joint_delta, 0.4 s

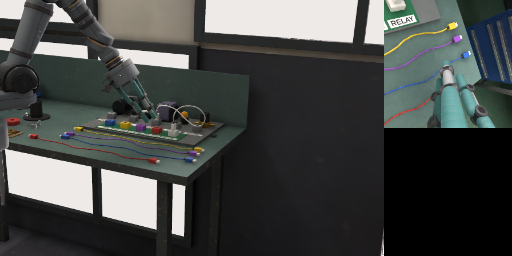R joints 27 1 15 128 -74 29 0, 503 -357 134, 19 -54 -82, 36 -74 57, 27. Torso joints 746. Base. Camera -859 -1101 555, 88 38 -29, 41 -91 3

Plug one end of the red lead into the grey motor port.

R465475563561235625637533
